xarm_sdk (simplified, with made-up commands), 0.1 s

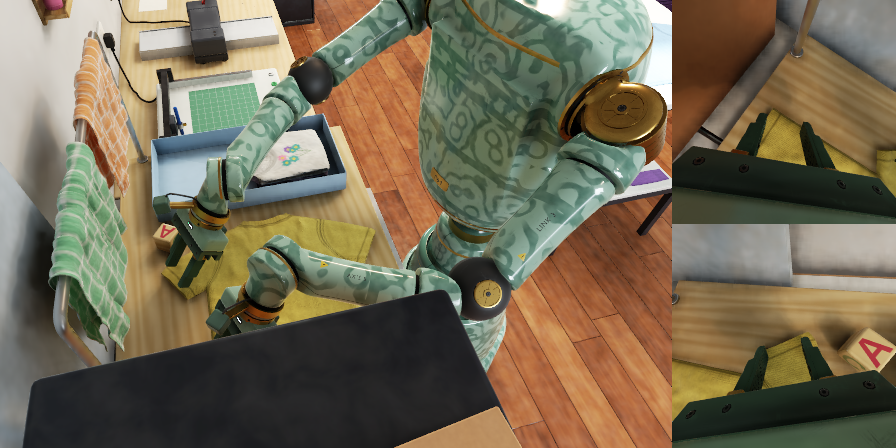R 701 -33 36, 60 10 -79, 16 -99 -1, 47. L 680 181 42, 55 9 -83, 16 -99 0, 47. Base. Camera 678 562 795, -29 -57 -76, -90 44 1
right.set_servo_cartesian([700.8, -33.3, 36.2, -179.5, -37.8, 8.7])
right.set_gripper_position(363)
left.set_servo_cartesian([680.3, 181.1, 41.9, 179.8, -34.1, 9.2])
left.set_gripper_position(363)
base.move(0.0, 0.0, 0.0)

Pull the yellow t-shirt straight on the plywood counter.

right.set_servo_cartesian([704.0, -32.6, 27.4, -179.4, -38.5, 10.1])
left.set_servo_cartesian([683.2, 181.3, 33.3, 179.7, -33.4, 8.2])
base.move(0.1, 0.0, 0.0)
